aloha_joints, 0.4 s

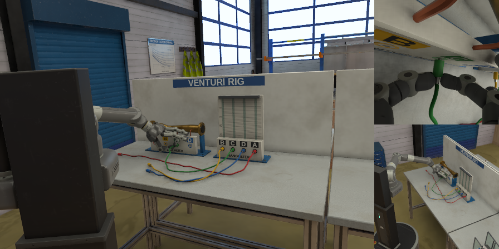R joints -35 88 -77 89 42 45 61, 691 -294 55, 11 -73 -68, -32 -67 67, 6, tips 0 -14 159, 30 95 176, 0 15 161, -30 94 176. Torso joints 787. Base. Camera -824 -316 479, 98 -4 -20, -5 -100 -6
[-0.609, 1.535, -1.344, 1.546, 0.734, 0.777, 1.058, 0.04, 0.000, -0.014, 0.159, 0.030, 0.095, 0.176, 0.000, 0.015, 0.161, -0.030, 0.094, 0.176, 0.787, 0.000, 0.000, 0.000]

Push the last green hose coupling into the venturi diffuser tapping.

[-0.578, 1.544, -1.351, 1.498, 0.722, 0.792, 1.066, 0.00, 0.000, 0.005, 0.146, 0.030, 0.094, 0.176, 0.000, -0.014, 0.141, -0.030, 0.095, 0.176, 0.787, 0.000, 0.000, 0.000]
